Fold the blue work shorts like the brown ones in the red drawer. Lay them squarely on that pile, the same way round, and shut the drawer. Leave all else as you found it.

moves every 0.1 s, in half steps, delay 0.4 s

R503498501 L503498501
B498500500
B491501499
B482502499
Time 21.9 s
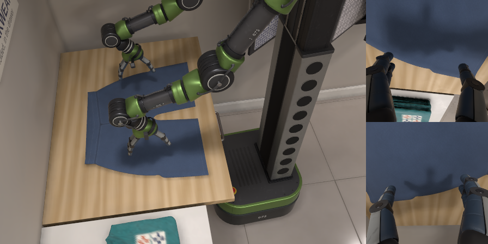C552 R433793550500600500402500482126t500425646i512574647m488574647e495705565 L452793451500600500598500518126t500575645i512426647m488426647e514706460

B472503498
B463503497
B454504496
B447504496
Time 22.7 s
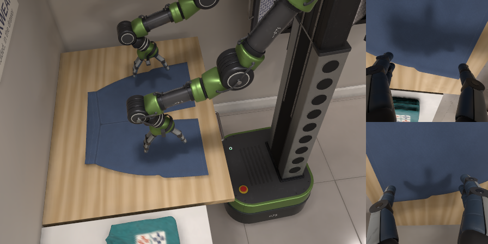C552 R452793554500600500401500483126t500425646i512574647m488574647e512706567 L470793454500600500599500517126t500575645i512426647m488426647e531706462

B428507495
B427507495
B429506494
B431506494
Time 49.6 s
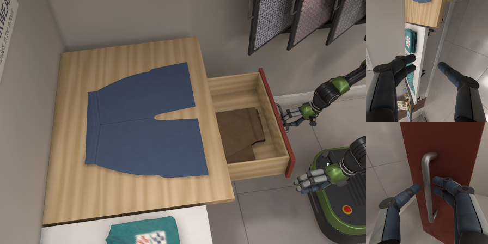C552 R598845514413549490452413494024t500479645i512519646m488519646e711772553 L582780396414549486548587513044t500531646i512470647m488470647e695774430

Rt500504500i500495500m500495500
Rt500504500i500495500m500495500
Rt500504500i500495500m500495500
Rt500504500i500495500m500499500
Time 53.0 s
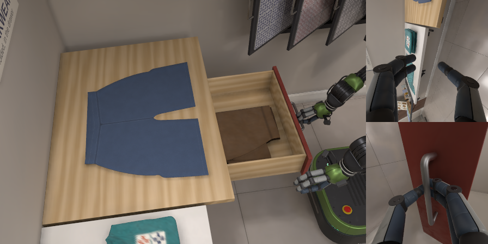C552 R614846515413549491452413495000t500496643i512501645m488502644e721768562 L582781396414549486548587513044t500531646i512470647m488470647e695774430

R528496504
R530496503
R528496504
R527496502
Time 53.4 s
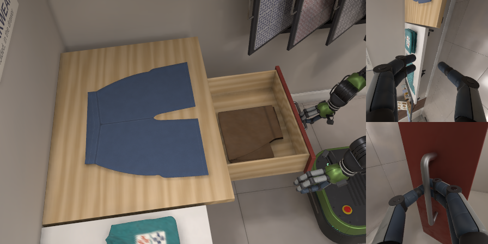C552 R618846516413549491452413495000t500496643i512501645m488502644e722767565 L582781396414549486548587513044t500531646i512470647m488470647e695774430

R525496503
R522496501
R517496501
hold
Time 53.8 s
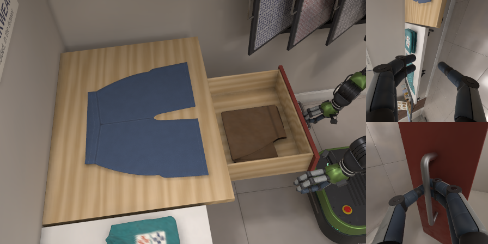C552 R622846516413549491452413495000t500496643i512501645m488502644e723766568 L582781396414549486548587513044t500531646i512470647m488470647e695774430

hold
hold
hold
R503494501t500509495i500493496m500493497
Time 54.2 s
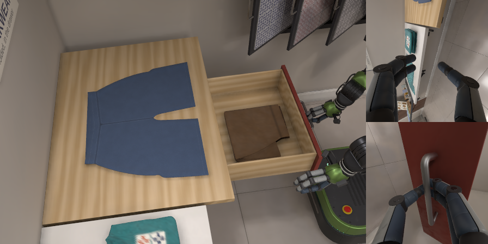C552 R625846517413549491452413495000t500496643i512501645m488502644e724765570 L582781396414549486548587513044t500531646i512470647m488470647e695774430

Rt500499500i500499500m500499500
R501494502t500499500i500501500m500501500
Rt500498500i500503500m500503500
Rt500498500i500504500m500504500
R502498499t500492500i500511500m500510500
Rt500480501i500520502m500518502
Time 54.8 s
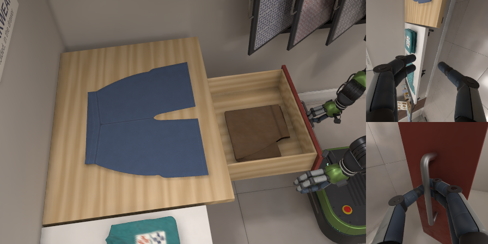C552 R625846517413549491452413495000t500495643i512501645m488502645e724765571 L582781396414549486548587513044t500531646i512470647m488470647e695774430

Rt500474501i500522502m500523502
Rt500483501i500519501
Rm500511500
Rm500505500
